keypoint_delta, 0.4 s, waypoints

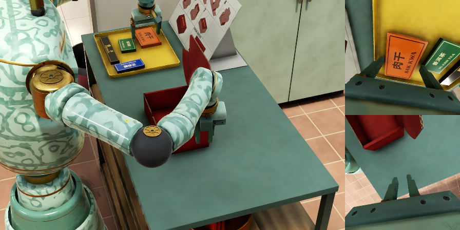R 71 1062 1219, 0 99 13, 100 -1 8, 24. L -130 1196 2034, -7 98 19, -95 -1 -32, 95. Base. Camera 1228, -1 63 78, 100 2 0

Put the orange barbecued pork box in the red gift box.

R500500500 L500512500500501500500500500 B500500500
